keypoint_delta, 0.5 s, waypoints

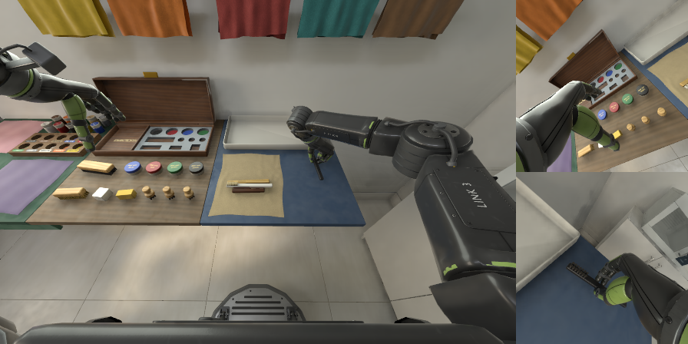R 229 480 484, 0 100 1, 99 0 11, 9, tips 15 35 125, 23 60 125, 6 59 126, -10 42 56, -22 42 51. L -359 241 341, 0 100 0, 0 0 -100, 96, tips 15 12 123, 21 -106 124, 4 -106 125, -13 -107 122, -28 -104 102. Base. Head 0 49. Camera 1329, 0 75 66, 100 0 0

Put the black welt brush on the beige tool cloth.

R389473462514500489486499509t501513496i499495498m499494498r500500500l500500500 L500500500 B500500500
